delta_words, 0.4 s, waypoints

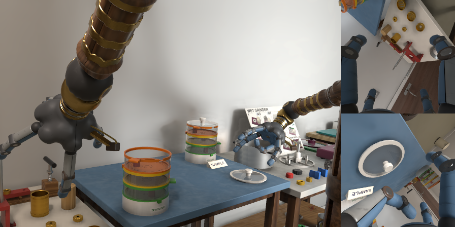R 366 380 1381, -65 66 -38, -56 -76 -33, 55, tips 0 35 121, 100 0 179, 0 110 179, -100 0 179. L -265 219 775, -44 64 63, 37 77 -52, 195, tips 0 110 179, 110 0 179, 0 -110 179, -110 0 179. Base. Camera 480, 1 16 99, 100 -5 0

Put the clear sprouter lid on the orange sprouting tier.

R right 5 down 2 away 5 tipright 1 open 1t500500500i501500499m500500500r500500500 L near 1 B500500500
